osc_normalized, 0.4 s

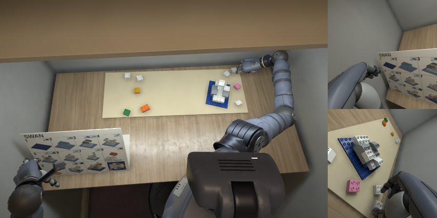R 248 -704 90, 21 -19 -96, 69 72 1, 23, tips 15 20 124, 15 73 125, 7 44 74, -10 40 66, -21 39 59. L 502 313 340, 0 0 -100, -100 0 0, 96, tips 15 12 123, 21 -106 124, 4 -106 125, -13 -107 122, -28 -104 102. Camera 167 85 1098, 24 -29 -93, -74 -68 2

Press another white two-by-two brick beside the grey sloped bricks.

[0.239, -0.169, -0.133, -0.255, -0.300, 0.159, 0.51, 0.000, 0.000, 0.000, 0.000, 0.000, 0.000, 0.000, 0.000, 0.000, 0.000, 0.000, 0.000, 0.000, 0.000, 0.000, 0.000, -0.001, 0.000, 0.000, 0.000, 0.000, -1.00, 0.000, 0.000, 0.000, 0.000, 0.000, 0.000, 0.000, 0.000, 0.000, 0.000, 0.000, 0.000, 0.000, 0.000, 0.000]
